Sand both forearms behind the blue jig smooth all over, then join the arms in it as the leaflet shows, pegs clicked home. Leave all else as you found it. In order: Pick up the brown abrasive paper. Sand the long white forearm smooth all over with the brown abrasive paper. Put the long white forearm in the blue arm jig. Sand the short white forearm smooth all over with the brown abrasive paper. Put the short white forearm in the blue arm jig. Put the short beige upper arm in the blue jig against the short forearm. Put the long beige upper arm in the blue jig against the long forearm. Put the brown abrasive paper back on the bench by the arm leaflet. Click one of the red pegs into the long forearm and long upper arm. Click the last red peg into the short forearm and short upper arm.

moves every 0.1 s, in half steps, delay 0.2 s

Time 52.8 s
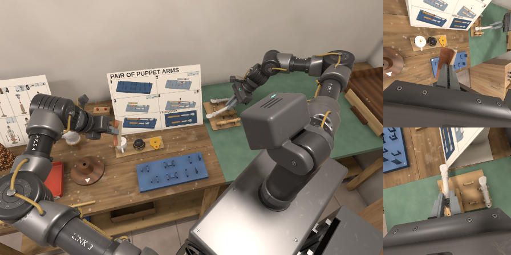C553 R552728448451587491478498597014e641648436 L444692387546581535589456485003e420635301

R334464398498504510500 L498502501
R322466406499506511500
R319468411498506513500e300474539
R315468412498508513500e288472518
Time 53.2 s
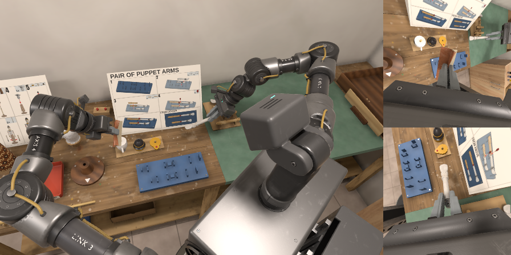C553 R524720426446584492481497598014e615643446 L444692387547581535588456485003e421636301

R315468412499508511500e286472496
R316468411501506513500e293478473
R319468414501506513500
R327470418501506513500
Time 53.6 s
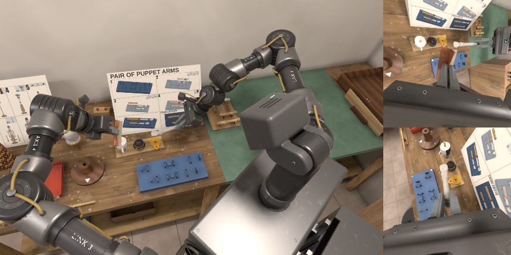C553 R489713409439579494486497599014e574637447 L444692387547581535588456485003e421636301

R361474433499506508500
R403482452500504506500
R451490477
hold
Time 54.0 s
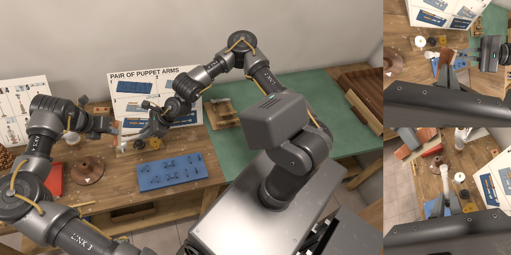C553 R458708394434575496490496599014e546636436 L444692387547581535588456484003e421636301

hold
hold
hold
hold
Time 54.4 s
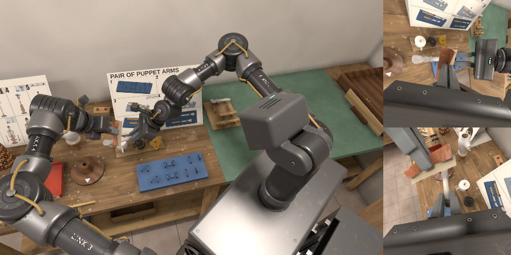C553 R454707392433575497490496599014e544636435 L445692387547581535588456484003e421636301

hold
hold
R501500502 L503500500
hold
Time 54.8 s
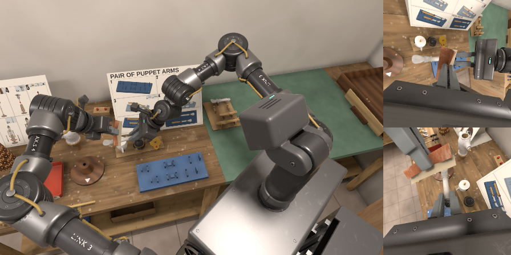C553 R454707392433575497490496599014e544636435 L444692387547581535588456484003e421636301

hold
hold
R499500498499500508500
R499498498499500517500
R499494498498498531500e541550528
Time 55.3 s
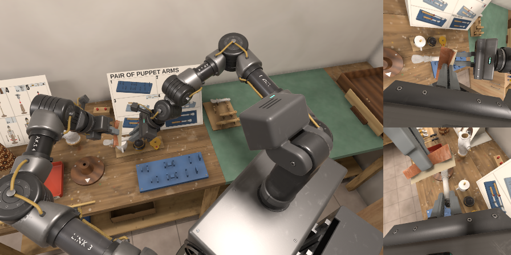C553 R454707392433574497490496599014e545637435 L445692387547581535588456484003e420636301

R496488498497498545500
R496488498494498553500 L501500502
R497488500494498553500
R498490501496498544500e559600512
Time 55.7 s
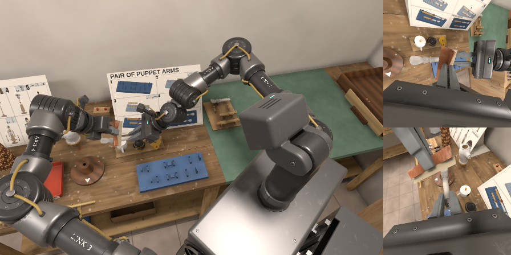C553 R453706392418558495490495599014e555650441 L445692387547581535588456484003e420636301

R500492503499500530500e538568504
R500494500499500517500e518536500
hold
hold
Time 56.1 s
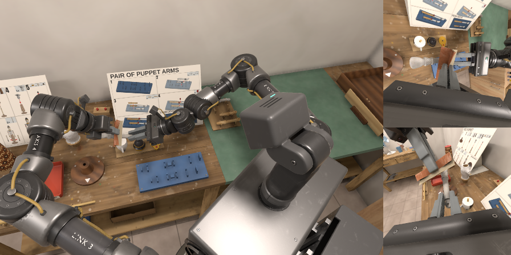C553 R453704392407535493491495599014e563665443 L445692388547581535588456484003e421636301

hold
L497508503500498506500
L494516505499496508500
L498524507499496511500
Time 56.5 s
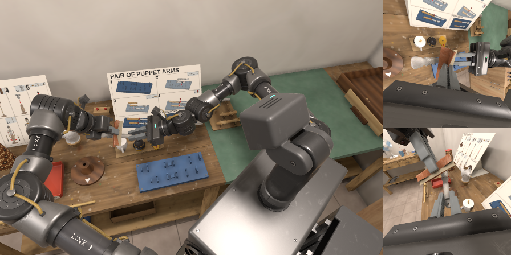C553 R453704392406533493491495599014e564665443 L445693387547581535588456485003e421636301

L505526509499496508500
L512524511500498506500
L513518512
L511504522
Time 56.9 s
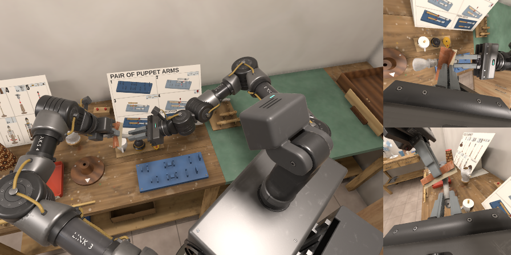C553 R453704392406534493491495599014e564665443 L445697389540584535591462487003e421638302

L505492533
L501484541502502496500
L501486534502504490500
L502502493501506486500
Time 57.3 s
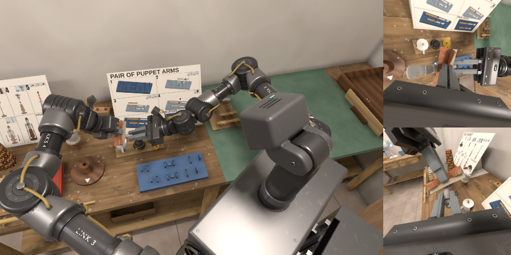C553 R453704392406534493491495599014e564665443 L446698394540584535592462487003e424637308

L502520448500506482500e470524454
L501532416500508479500
L501530419502510477500
L502508477500510476500
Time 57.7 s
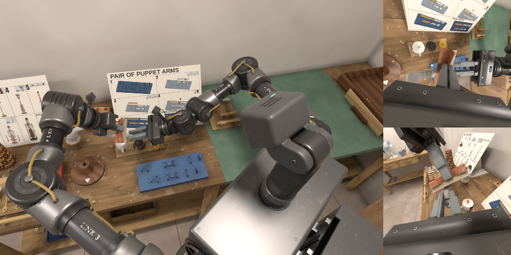C553 R453704392406534492490496599014e564665443 L447699391550580534587453483002e421641303

L501484541499510474500
L504468584499510474500
L505468581502510477500
L503488524503510479500
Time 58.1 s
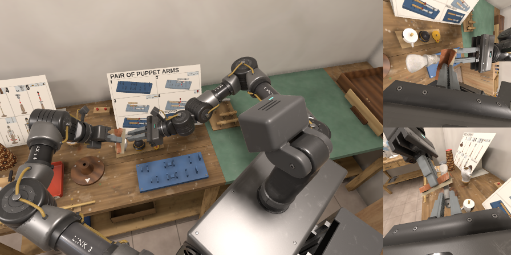C553 R453704392406534493491495599014e563665443 L446699389565570530576439478003e426641311

L500510460503508479500
L494530415500508476500
L494530417500508476500
L499512477500510476500
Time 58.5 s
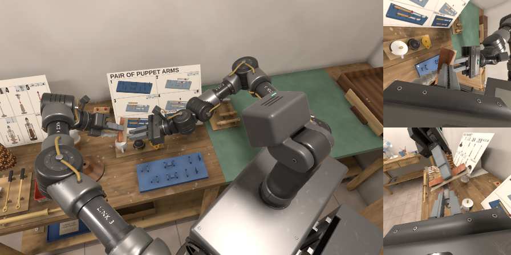C553 R454704392406534492490496599014e564665443 L448698391576559526565429473002e428643314

L504486544500508479500
L504466587499506487500
L502466581500504494500e570522574
L500490521e511506512
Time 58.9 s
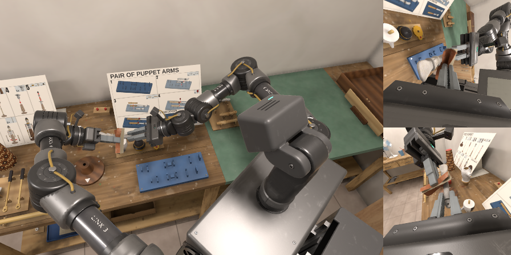C553 R453704392406534493491495600014e563665443 L446699389586546522551420469002e435646323

L499516456
L497530418
L500528421
L503508479
